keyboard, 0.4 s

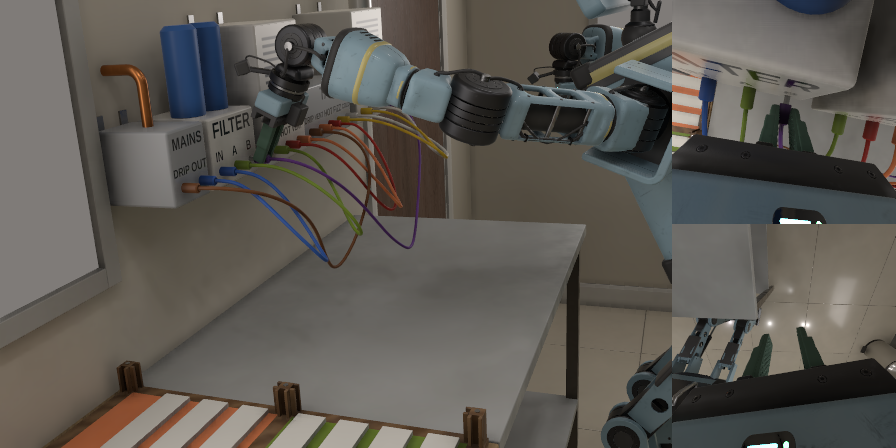R 573 383 2063, 0 100 -1, 14 1 99, 35. L -149 266 1399, -41 90 17, 39 1 92, 14. Base. Camera 613, -2 28 96, 100 7 0

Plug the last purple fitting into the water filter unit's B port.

L> a4 w2 x14
